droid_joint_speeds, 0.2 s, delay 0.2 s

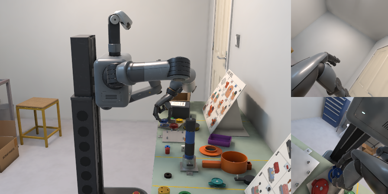R joints 94 46 -100 110 -58 77 74, 310 -39 46, 14 -11 -98, -99 1 -14, 32, tips 18 21 124, 26 69 124, 6 70 125, -14 43 56. L joints -29 14 2 139 -82 -79 147, 330 474 247, 72 69 3, 66 -68 -31, 96, tips 17 13 122, 29 -106 123, 6 -107 125, -18 -107 121. Torso joints 538. Base. Camera 249 -1509 582, -2 96 -27, 100 3 0

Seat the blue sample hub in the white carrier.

[-0.03, 0.04, -0.03, 0.01, -0.01, -0.08, 0.08, 0.82, 0.000, 0.000, 0.000, 0.000, 0.000, 0.000, 0.000, 0.000, 0.000, 0.000, 0.000, 0.000, 0.00, 0.00, 0.00, 0.00, 0.00, 0.00, 0.00, 0.00, 0.000, 0.000, 0.000, 0.000, 0.000, 0.000, 0.000, 0.000, 0.000, 0.000, 0.000, 0.000, 0.000, 0.000, 0.000, 0.00]
